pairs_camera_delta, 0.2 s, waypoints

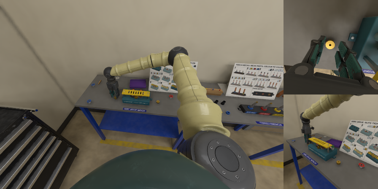R -239 3 920, 0 71 70, 96 19 -19, 38. Base. Head -35 45. Camera 702, 0 -71 -71

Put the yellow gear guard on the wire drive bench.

position x=+5 y=-30 z=-31 rotation rx=+0.0 ry=+7.5 rz=+7.1 | head pan=+0.3 tilt=+0.0
